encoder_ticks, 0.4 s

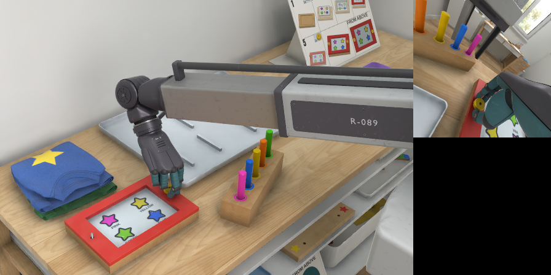R joints -16 76 240 15 -111 -155, 610 190 52, -1 0 -100, -99 15 1, 23, tips 15 28 123, 24 65 123, 6 65 123, -8 31 78, -18 32 70. Torso joints 682. Base. Camera -114 811 842, 58 -59 -56, -70 -72 3
1871,2916,240,2222,790,284,23,15,28,123,24,65,123,6,65,123,-8,31,78,-18,32,70,682,0,0,2048

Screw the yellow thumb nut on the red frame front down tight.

1915,2912,216,2353,888,530,4,16,47,116,23,56,121,6,58,119,-8,30,74,-16,31,66,682,0,0,2048
